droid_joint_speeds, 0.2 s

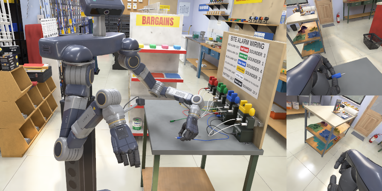R joints 67 28 -47 126 14 -105 43, 423 -344 183, 19 18 -97, 70 -71 0, 8, tips 17 30 106, 18 63 108, 7 44 74, -10 40 66, -21 39 60. L joints 56 47 -78 74 92 -79 -39, 437 155 30, -42 -27 -87, -54 84 0, 1, tips 18 -35 106, 18 -57 108, 7 -44 67, -10 -42 60, -21 -40 54. Torso joints 627. Base. Camera 722 -942 661, -40 85 -33, 90 44 5

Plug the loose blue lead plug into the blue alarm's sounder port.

[0.00, 0.00, 0.00, 0.00, 0.00, 0.00, 0.00, 0.91, 0.000, 0.000, 0.000, 0.000, 0.000, 0.000, 0.000, 0.000, 0.000, 0.000, 0.000, 0.000, 0.000, 0.000, 0.000, 0.13, 0.02, 0.02, 0.08, -0.04, 0.00, 0.17, 1.00, 0.000, -0.026, -0.020, 0.005, 0.030, -0.020, 0.000, -0.005, -0.009, 0.000, 0.000, -0.005, 0.000, 0.000, -0.009, 0.000, 0.000, 0.000, 0.00]
